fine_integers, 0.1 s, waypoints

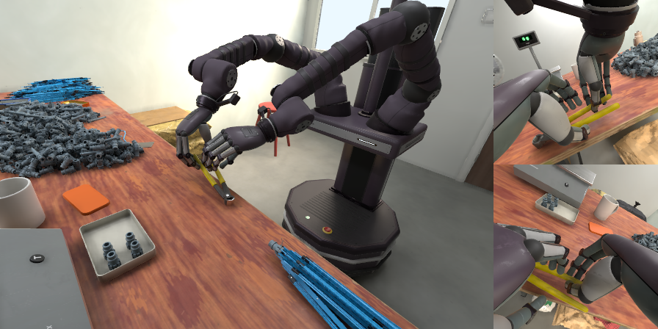R 836 -62 50, 0 19 -98, 100 -9 -2, 4, tips 16 32 139, 21 51 141, 4 50 140, -12 46 136, -27 48 121. L 809 -23 60, 41 -40 -82, -88 6 -47, 38, tips 15 -15 140, 21 -68 141, 4 -69 140, -13 -70 136, -27 -72 121. Camera 1142 476 391, -58 -65 -49, -76 65 3
83579,-6177,5010,-22142,-20150,-1899,363,1558,3210,13917,2143,5133,14060,364,5012,14002,-1236,4635,13609,-2745,4807,12119,80933,-2345,5982,-19044,22381,-9243,3850,1489,-1506,13984,2082,-6848,14105,417,-6864,14032,-1304,-6972,13586,-2728,-7191,12073

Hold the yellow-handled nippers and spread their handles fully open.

83583,-6094,5050,-22136,-20186,-1841,0,1732,5140,13242,1992,3946,13554,399,4528,13752,-1171,4315,13448,-2743,4873,12113,80810,-2497,5597,-19046,22394,-9229,3151,1489,-2106,13984,2082,-6249,14105,417,-6364,14032,-1204,-6472,13586,-2728,-6691,12073
